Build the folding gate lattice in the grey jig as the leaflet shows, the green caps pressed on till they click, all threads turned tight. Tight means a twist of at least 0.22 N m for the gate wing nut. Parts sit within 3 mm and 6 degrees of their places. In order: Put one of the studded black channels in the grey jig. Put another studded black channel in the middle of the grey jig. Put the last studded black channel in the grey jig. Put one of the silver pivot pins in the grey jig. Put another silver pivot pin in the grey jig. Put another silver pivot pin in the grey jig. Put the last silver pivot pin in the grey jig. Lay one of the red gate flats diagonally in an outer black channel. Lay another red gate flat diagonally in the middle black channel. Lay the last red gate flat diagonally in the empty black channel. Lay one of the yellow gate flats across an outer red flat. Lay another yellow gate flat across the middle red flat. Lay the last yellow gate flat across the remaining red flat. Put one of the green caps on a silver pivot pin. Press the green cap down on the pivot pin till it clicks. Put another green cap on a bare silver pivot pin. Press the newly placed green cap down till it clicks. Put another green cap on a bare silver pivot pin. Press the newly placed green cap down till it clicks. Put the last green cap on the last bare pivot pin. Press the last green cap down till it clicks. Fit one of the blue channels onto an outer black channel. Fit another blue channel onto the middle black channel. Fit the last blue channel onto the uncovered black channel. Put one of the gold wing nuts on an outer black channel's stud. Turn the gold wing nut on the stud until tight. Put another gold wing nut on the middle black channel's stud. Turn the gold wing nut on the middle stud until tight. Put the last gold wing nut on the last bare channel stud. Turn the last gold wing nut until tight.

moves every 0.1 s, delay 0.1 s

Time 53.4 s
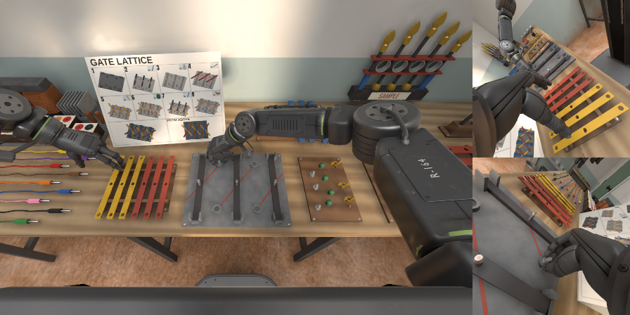C554 R488642346500600500400500500012t512527604i520552605m505552605r492534553l483533548e568568311 L413612323500600500400500500081t513511603i520411604m505410605r492467556l482467550e375550256 E500555

R526474496l500500501e526480498
R545479493e541483492
R561487491e554487484
R569493490e557493479
R572497489e557497474
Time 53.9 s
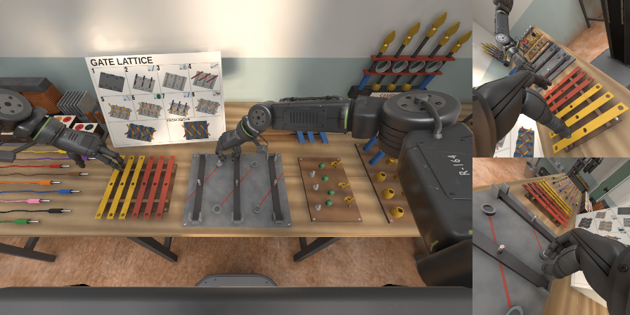C554 R499634345500600500400500500015t512525604i520553605m505553605r492534555l482533550e580562309 L413613323500600500400500500081t513511603i520411604m505410605r492467556l482467550e375550256 E500555

R573499489500500500500e554500471
R573499489e551501468
R574500490e548499466
R574500489e544501464
R574500490e541501462
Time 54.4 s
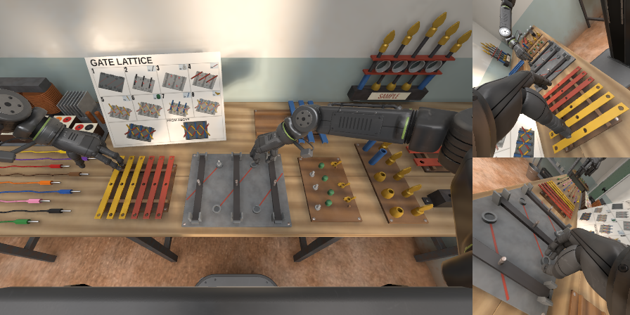C554 R527633341500600501400500501015t512525604i520553605m505553605r492534555l482533550e601560298 L412613324500600500400500500081t513511603i520411604m505410605r492467556l482467550e375550257 E500555

R574500490e536500463
R572500490e531499465
R566501490e526498468
R557503491500500500500e520500473
R542509493e512501483
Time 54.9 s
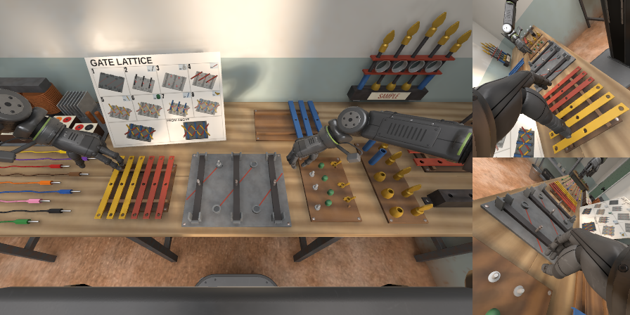C554 R552634338500600501400500501015t512525604i520553605m505553605r492534555l482533550e616560283 L412613324500600500400500500081t513511603i520411604m505410605r492467556l482467550e375550257 E500555

R528513495e505504492
R515512497e501505497
hold
hold
R501501499500500500500
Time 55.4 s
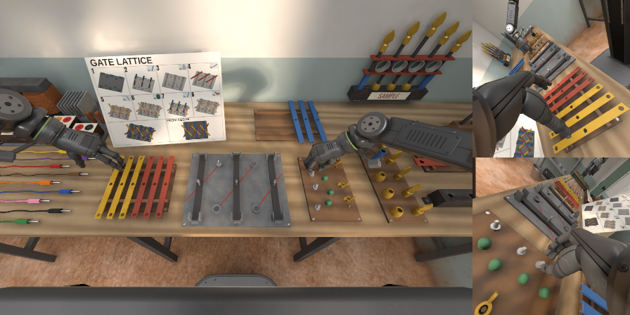C554 R566637336500600501400500501015t512525604i520553605m505553605r492534555l482533550e619561279 L412612324500600500400500500081t513511603i520411604m505410605r492467556l482467550e375550257 E500555

hold
hold
R500503500
R500506500
R500510500
R500511500
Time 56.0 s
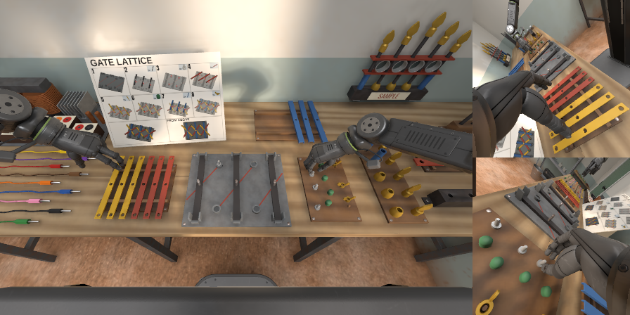C554 R566639336500600501400500501015t512525604i520553605m505553605r492534555l482533550e619562279 L412613324500600500400500500081t513511603i520411604m505410605r492467556l482467550e375550257 E500555

R500509499
hold
hold
hold
hold
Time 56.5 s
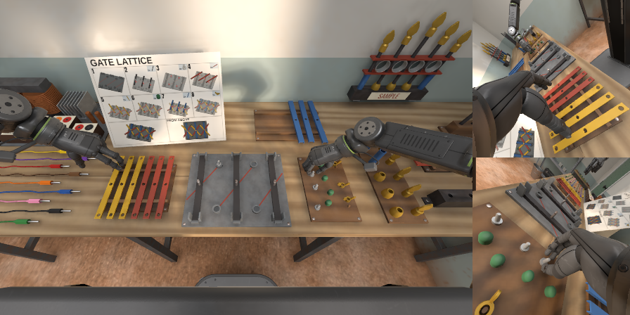C554 R566642336500600501400500501015t512525604i520553605m505553605r492534555l482533550e618564280 L412613324500600500400500500081t513511603i520411604m505410605r492467556l482467550e375550257 E500555

R500501500499500500500t501504500i500496500m500495500
R500502500
Rt500504500i500495500m500495500
R501501499t500504500i500495500m500495500
Rt500504500i500495500m500495500
Rt500504500i500495500m500495500
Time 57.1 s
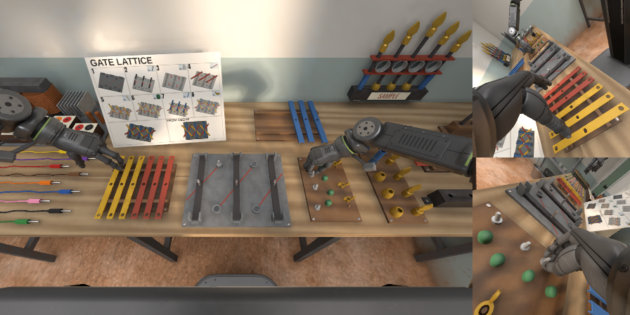C554 R566642336500600500400500501004t513530604i520548605m505547605r492534555l482533550e617564280 L412613324500600500400500500081t513511603i520411604m505410605r492467556l482467550e375550257 E500555

Rt500501500i500495500m500496500
R500498499t500502499i500499499m500499499
R499488499m500500499r500500499l500500499
R495476497r500500498
R481468492t501504499i499499499m500499499l500500498
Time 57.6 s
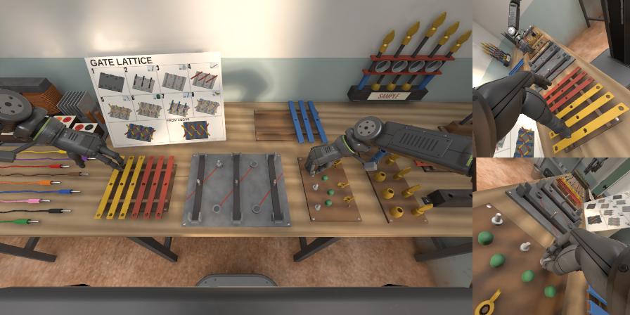C554 R566642336500600499400500501001t512531604i520545605m505544605r492534555l482533550e618564280 L412613324500600500400500500081t513511603i520411604m505410605r492467556l482467550e375550257 E500555

R465468485e502484501
R450477480e496487509
R441487476
R436494474
R434498473
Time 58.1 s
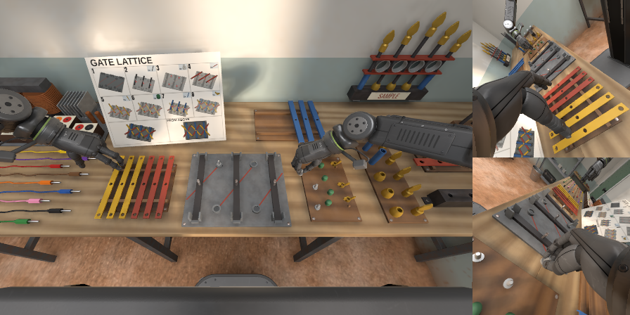C554 R550632330500600500400500501001t513532604i520546605m505545605r492534553l482533548e618558281 L412612324500600500400500500081t513511603i520411604m505410605r492467556l482467550e375550257 E500555

R434499472
R434499472e472496532
R434499473
R434498473
R434499473
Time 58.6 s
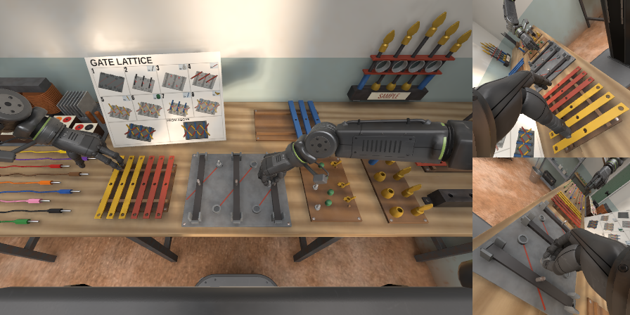C554 R524631321500600500400500501001t513532604i520546605m505545605r492534553l482533548e609557291 L412612324500600500400500500081t513511603i520411604m505410605r492467556l482467550e375550257 E500555

R435499472
R435499472
R437500473
R443505476
R452510480e457518517
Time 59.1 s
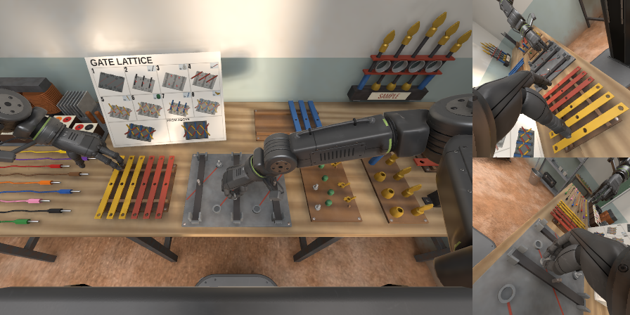C554 R501631312500600500400500500001t513532604i520546605m505545605r492534553l482533548e592559304 L412613324500600500400500500081t513511603i520411604m505410605r492467556l482467550e375550257 E500555

R467516486e468519510
R481518491500500500500
R492515495
hold
hold
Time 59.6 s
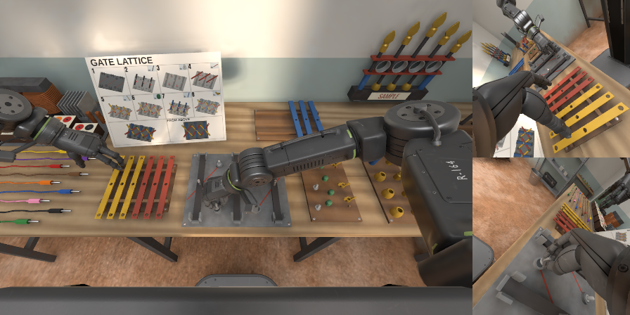C554 R488637306501600499400501500001t513532604i520546605m505545605r492534553l482533548e581566308 L413613324500600500400500500081t513511603i520411604m505410605r492467556l482467550e375550257 E500555

hold
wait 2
R501501499
R501503500
R501506500
R501508499
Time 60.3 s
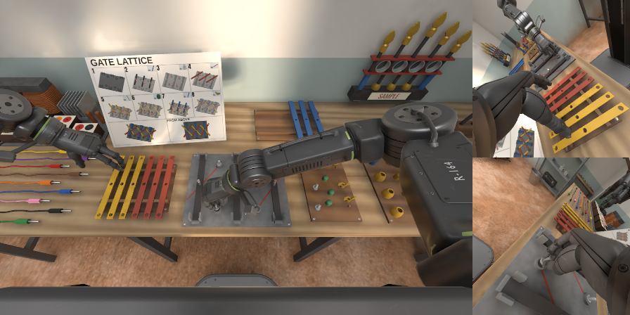C554 R488638306500600500400500500001t513532604i520546605m505545605r492534553l482533548e580567308 L412613324500600500400500500081t513511603i520411604m505410605r492467556l482467550e375550257 E500555

R501506499
hold
hold
Rt499502499i500498500m500499500
hold
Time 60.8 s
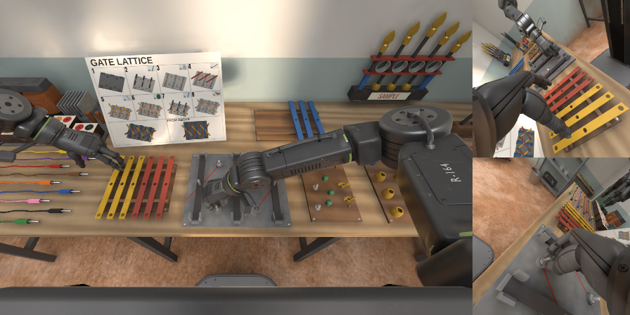C554 R488641306500600499400500500001t513532604i520546605m505545605r492534553l482533548e580568308 L412613324500600500400500500081t513511603i520411604m505410605r492467556l482467550e375550257 E500555

hold
R501501499t500501500i500499500m500499500
R501503499t501500501i500501500m500500499
Rt501499500m500501499
Rt501498500i500502500m500502500
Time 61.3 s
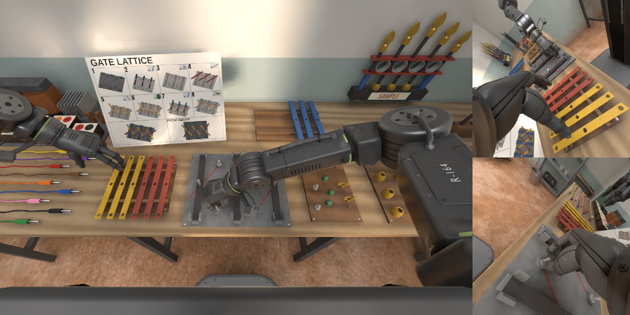C554 R488641306500600500400500500002t512531604i520546606m505545605r492534553l482533548e580568308 L412613324500600500400500500081t513511603i520411604m505410605r492467556l482467550e375550257 E500555

Rt500497499i500503499m500503500
Rt500497500i500503500m500504501
Rt500496500i499506499m500507500r500500501l500500501
R501498499i500504500r500500502
R501488499t500497500
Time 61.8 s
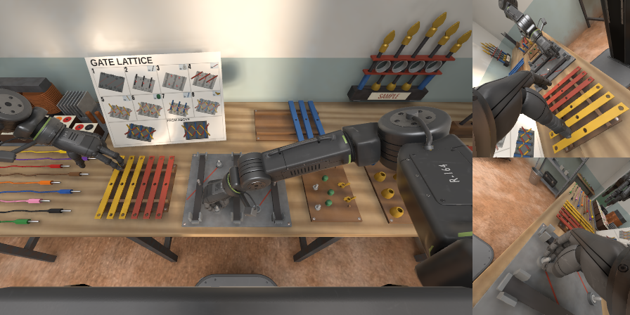C554 R488642306500600499400500500009t513528604i520551605m505550605r492534553l482533548e580569308 L412613324500600500400500500081t513511603i520411604m505410605r492467556l482467550e375550257 E500555

R505477500l500500501
R518471503
R535472507
R551480510
R560488512e548476478
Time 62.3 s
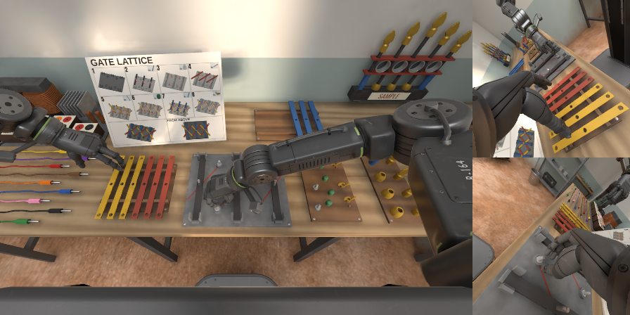C554 R492634307500600500400500500015t513525604i520553605m506554605r492534555l482533549e585563307 L413613324500600500400500500081t513511603i520411604m505410605r492467556l482467550e375550257 E500555

R565495514500500501500e551479472
R567498514
R568499515
R568500514
R569500514
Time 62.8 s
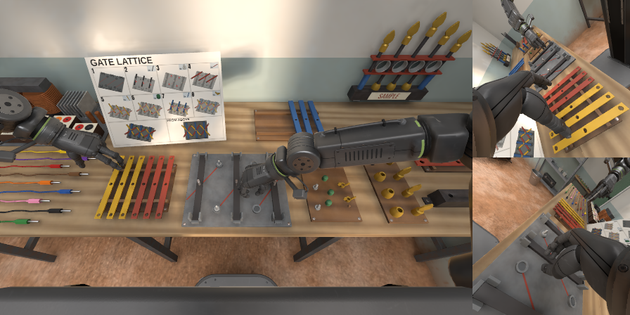C554 R516631313499600500400499500016t513525604i520553605m506554605r492534555l482533549e604556296 L412613324500600500400500500081t513511603i520411604m505410605r492467556l482467550e375550257 E500555

R569500514
R569500514e531499461
R568500515
R567500514
R565500514501499500500
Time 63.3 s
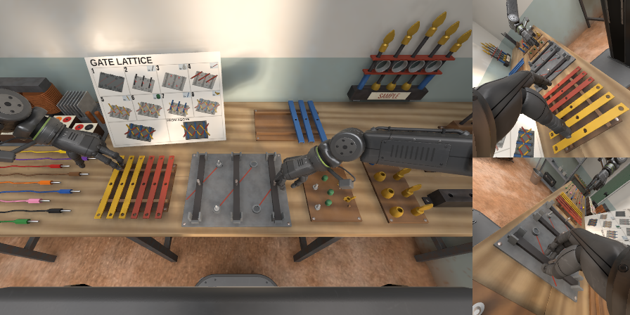C554 R543631319499600500400499500016t513525604i520553605m506554605r492534555l482533549e619555280 L412612324500600500400500500081t513511603i520411604m505410605r492467556l482467550e375550257 E500555

R558504512
R549509510
R534515507
R520518503
R509514501
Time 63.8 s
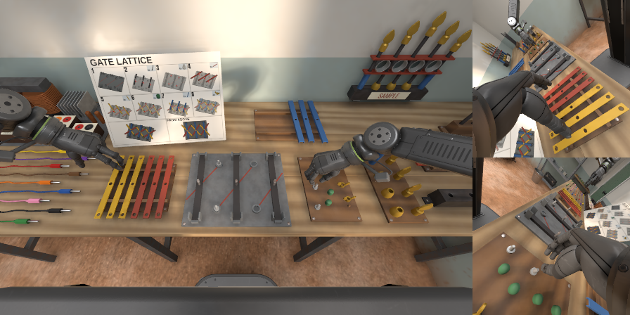C554 R564633324499600500400499500016t513525604i520553605m506554605r492534555l482533549e624557271 L412612324500600500400500500081t513511603i520411604m505410605r492467556l482467550e375550257 E500555

R503508500
hold
R500501499
hold
hold
R500503499500501499500
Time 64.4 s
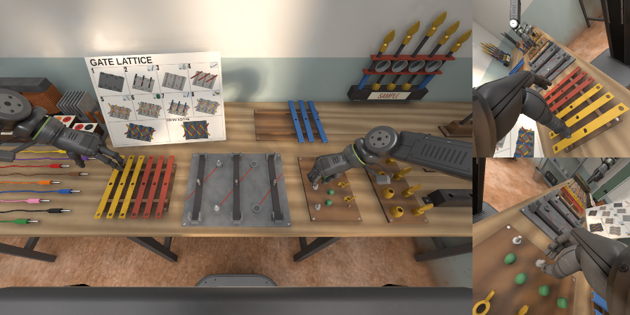C554 R566637324499600500400499500016t513525604i520553605m506554605r492534555l482533549e623558271 L412612324500600500400500500081t513511603i520411604m505410605r492467556l482467550e375550257 E500555

R500507499
R500510499
R500512499
R500509499
Re498499504
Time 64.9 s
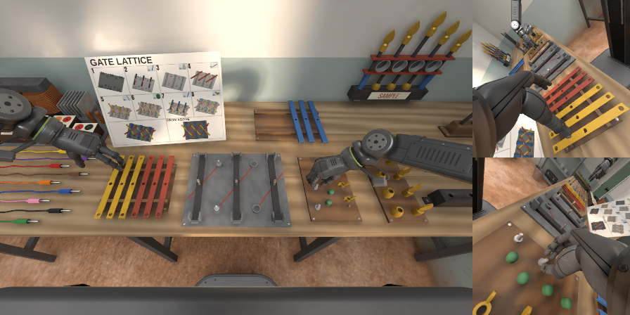C554 R566640324500600500400500500016t513525604i520553605m506554605r492534555l482533549e623559272 L412612324500600500400500500081t513511603i520411604m505410605r492467556l482467550e375550257 E500555

hold
R500500499
hold
hold
R500501499t500502500i500498500m500498500
R500502499t500504500i500495500m500495500
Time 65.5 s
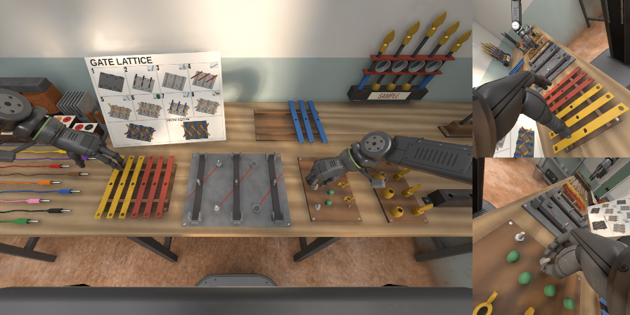C554 R566642324500600500400500500016t513525604i520553605m506554605r492534555l482533549e623559273 L412612324500600500400500500081t513511603i520411604m505410605r492467556l482467550e375550257 E500555

hold
Rt500503500i500495500m500495500
Rt500503500i500495500m500495500
Rt500503500i500495500m500495500
Rt500503500i500495500m500495500
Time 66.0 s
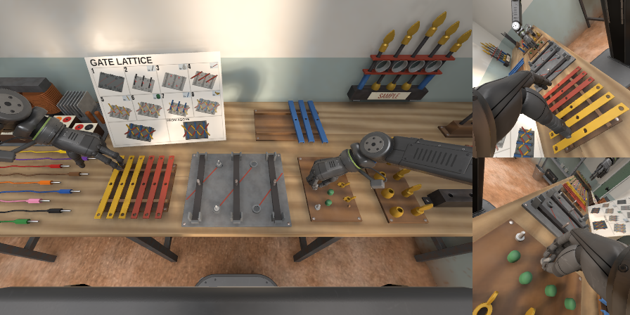C554 R566642324500600500400500500006t513529604i520548605m506548605r492534555l482533549e622560273 L412612324500600500400500500081t513511603i520411604m505410605r492467556l482467550e375550257 E500555

R499498500t500499500i499497500m500499500
R496491502t500502499i499499499m500499499r500500499
R489483505t500504499i499499499m500498499l501500499
R474480511r500500498
R459483517
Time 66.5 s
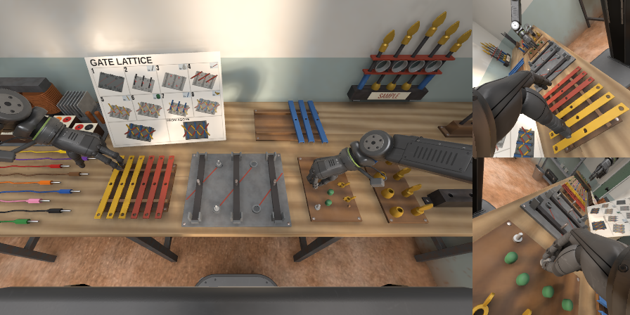C554 R565640325500600500400500500002t513530604i520544605m506545605r492534554l482533549e622559273 L412612324500600500400500500081t513511603i520411604m505410605r492467556l482467550e375550257 E500555

R448489522l500500499
R442493525i500498500e468501544
R440496526e463499546
R439496526
R440497526500500501500
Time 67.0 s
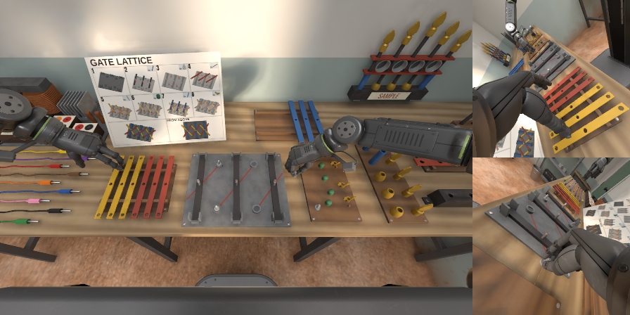C554 R546636333500600500400500500001t513531604i520544606m506545606r492534553l482533548e613559287 L412612324500600500400500500081t513511603i520411604m505410605r492467556l482467550e375550257 E500555

R442497525
R447499523
R454501519
R465504515e468505520
R475508510
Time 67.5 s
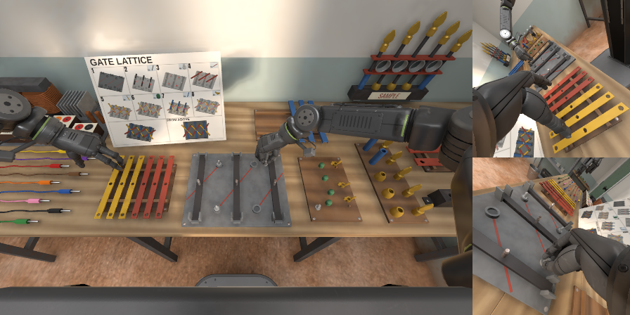C554 R525635343500600499400500500001t513531604i520544606m506545606r492534553l482533548e598560301 L412612324500600500400500500081t513511603i520411604m505410605r492467556l482467550e375550256 E500555

R486507505
hold
hold
hold
R501500499
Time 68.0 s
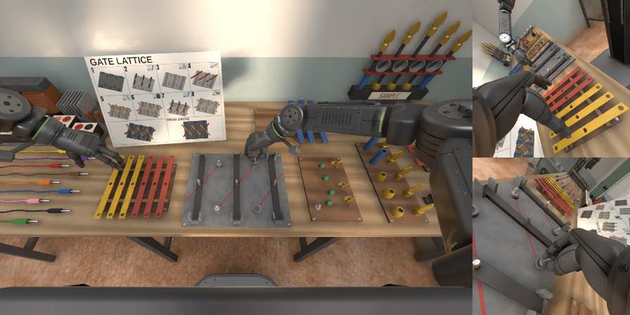C554 R518637346500600500400500500001t513531604i520544606m506545606r492534553l482533548e591561304 L412612323500600500400500500081t513511603i520411604m505410605r492467556l482467550e375550256 E500555

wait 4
R502499499
hold
hold
hold
R500501499
R499502498
R499505498
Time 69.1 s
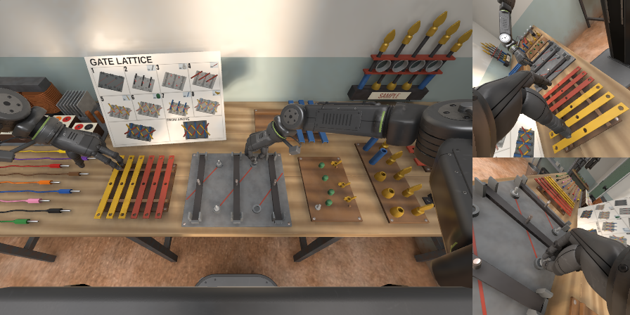C554 R518638346500600500400500500001t513531604i520544606m506545606r492534553l482533548e591562304 L412612324500600500400500500081t513511603i520411604m505410605r492467556l482467550e375550256 E500555

R500507498
hold
hold
hold
hold
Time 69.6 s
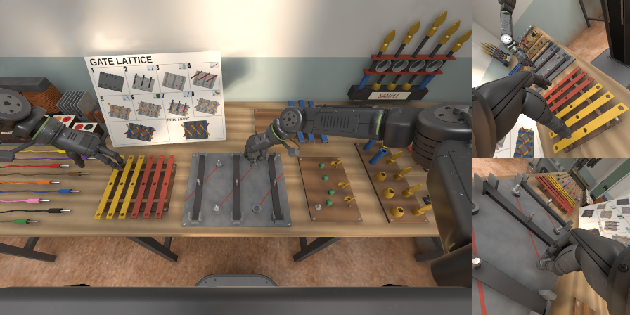C554 R518640346500600500400500500001t513531604i520544606m506545606r492534553l482533548e591563304 L412612324500600500400500500081t513511603i520411604m505410605r492467556l482467550e375550256 E500555

R500501499t500502500i500499500
R500503499t500501500i500499500m500499500
Rt500499500i500501500m500501500
Rm500502500
Rt500498500i500503500m500502500
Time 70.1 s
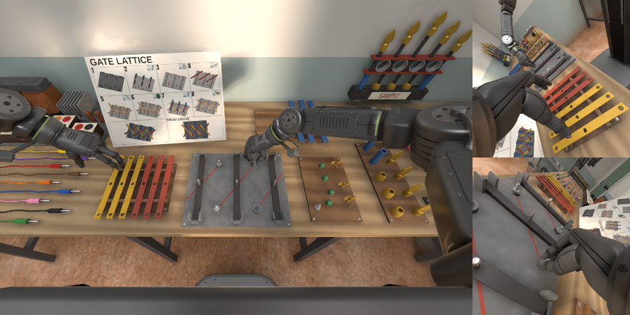C554 R518641346500600500400500500003t513530605i521544606m506545606r492534553l482533548e591564304 L412612324500600500400500500081t513511603i520411604m505410605r492467556l482467550e375550256 E500555

Rt500497500i500503500m500503500
Rt500494500i500508500m500507500
R502498499i500508500m500507500r500500501l500500501
R505488496t500498500r500500502
R511478491
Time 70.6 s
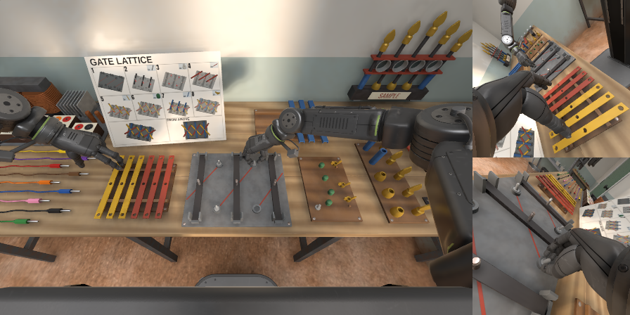C554 R518640346500600500400500500016t513524605i521552606m506553606r492534554l482533548e591564304 L412612324500600500400500500081t513511603i520411604m505410605r492467556l482467550e375550256 E500555

R525476479l500500501
R540481467i499500499m499500499l500500501e541482475
R551490457e549484465
R556495452
R558499451
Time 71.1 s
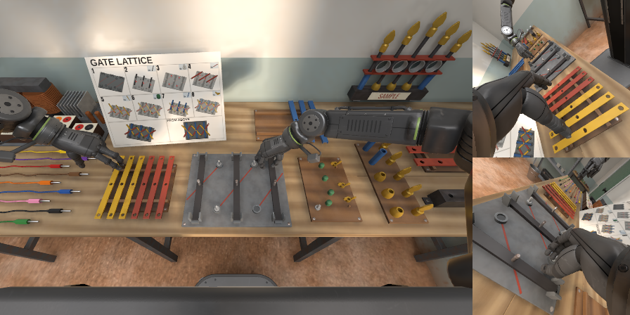C554 R530634336500600501400500500016t513525605i520554605m505554605r492534555l482533550e602558298 L412613324500600500400500500081t513511603i520411604m505410605r492467556l482467550e375550256 E500555

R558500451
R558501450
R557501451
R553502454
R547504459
